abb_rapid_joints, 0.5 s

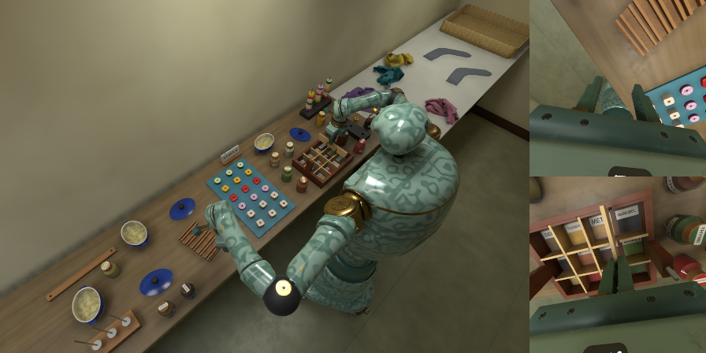R joints 81 47 -76 125 123 -121 -62, 390 -177 974, 1 0 -100, 0 -100 0, 4. L joints 65 104 -62 115 128 -102 -90, 314 520 1009, -1 -1 -100, 72 -69 0, 48. Torso joints 326. Base. Camera -43 697 1958, 41 -41 -82, -68 -73 2
T_ROB_R: MoveAbsJ [80.9,46.6,-75.8,125.2,122.9,-121.0,-62.0], vmax, fine, tool0;
T_ROB_R: g_MoveTo 3.8;
T_ROB_L: MoveAbsJ [65.4,104.4,-62.1,114.5,127.5,-101.6,-90.3], vmax, fine, tool0;
T_ROB_L: g_MoveTo 48.3;
Set_torso [326.4];
Set_base [0.0,0.0,0.0];

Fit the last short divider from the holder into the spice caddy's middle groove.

T_ROB_R: g_MoveTo 0.1;
T_ROB_L: MoveAbsJ [63.9,104.1,-65.1,89.5,128.3,-99.8,-106.9], vmax, fine, tool0;
